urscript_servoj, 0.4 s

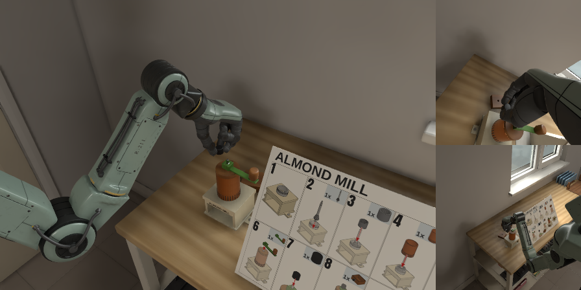R joints 26 22 116 3 -100 -2, 603 -227 184, 1 0 -100, 92 -39 1, 10, tips 20 41 149, 31 70 150, 8 70 150, -13 52 68. Torso joints 672. Camera 24 -589 727, 66 42 -62, 49 -87 -6
servoj([0.4598, 0.3880, 2.0186, 0.0454, -1.7529, -0.0386])
rq_move(232)
set_thumb([0.020, 0.041, 0.149])
set_index([0.031, 0.070, 0.150])
set_middle([0.008, 0.070, 0.150])
set_ring([-0.013, 0.052, 0.068])
set_torso([0.672])

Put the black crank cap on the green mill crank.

servoj([0.5332, 0.4720, 2.0911, 0.0422, -1.9182, -0.0368])
rq_move(255)
set_thumb([0.020, 0.054, 0.145])
set_index([0.030, 0.064, 0.148])
set_middle([0.008, 0.063, 0.148])
set_ring([-0.013, 0.051, 0.068])
